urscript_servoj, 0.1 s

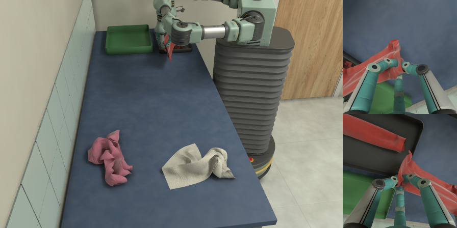R joints 89 29 -76 97 -137 131 110, 508 -127 144, 0 0 -100, -3 100 0, 1, tips 0 -4 147, 8 8 147, -8 6 148. L joints 92 28 -80 96 -131 125 115, 509 116 145, 0 -1 -100, -1 100 -1, 2, tips 0 5 146, 11 -6 145, -5 -6 148. Torso joints 339. Base. Camera 239 1686 874, 11 -79 -61, -99 -14 0
servoj([1.5553, 0.5007, -1.3186, 1.6968, -2.3840, 2.2790, 1.9126]) # right
rq_move(253) # right
set_thumb([0.000, -0.004, 0.147]) # right
set_index([0.008, 0.008, 0.147]) # right
set_middle([-0.008, 0.006, 0.148]) # right
servoj([1.6036, 0.4878, -1.3891, 1.6836, -2.2899, 2.1877, 2.0124]) # left
rq_move(252) # left
set_thumb([0.000, 0.005, 0.146]) # left
set_index([0.011, -0.006, 0.145]) # left
set_middle([-0.005, -0.006, 0.148]) # left
set_torso([0.339])
set_base([0.000, 0.000, 0.0000])

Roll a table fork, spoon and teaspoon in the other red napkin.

rq_move(162) # right
set_thumb([0.000, 0.030, 0.118]) # right
set_index([-0.031, -0.018, 0.106]) # right
set_middle([0.033, -0.018, 0.104]) # right
servoj([1.6038, 0.4887, -1.3887, 1.6840, -2.2895, 2.1878, 2.0113]) # left
rq_move(168) # left
set_thumb([0.000, -0.026, 0.120]) # left
set_index([-0.027, 0.016, 0.109]) # left
set_middle([0.035, 0.020, 0.102]) # left
set_base([0.000, -0.001, -0.0009])
